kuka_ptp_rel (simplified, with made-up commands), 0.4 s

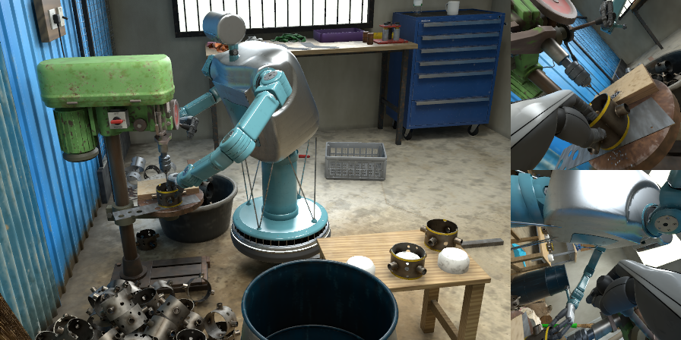R joints -31 42 24 118 -38 77 38, 312 -247 208, 48 72 -51, -29 67 68, 0, tips 12 51 120, 19 46 124, 3 51 127. L joints 87 29 -113 92 13 3 45, 499 -21 55, 7 -37 -92, -16 91 -38, 0, tips 15 -40 124, 21 -53 125, 4 -56 125. Torso joints 45. Base. Camera 1140 1700 897, -47 -79 -38, -85 52 -4

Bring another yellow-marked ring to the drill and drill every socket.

R: SET_thumb({thumb_x -0.7, thumb_y -1.1, thumb_z 0.1})
L: PTP_REL {A1 -6.07, A2 3.31, A3 6.86, A4 0.16, A5 -1.36, A6 2.11, A7 -3.22}
L: GRIP(0.3)
L: SET_thumb({thumb_x -0.9, thumb_y 4.8, thumb_z 1.5})
L: SET_index({index_x 0.0, index_y -4.0, index_z 1.2})
L: SET_middle({middle_x -0.8, middle_y -2.9, middle_z 0.4})
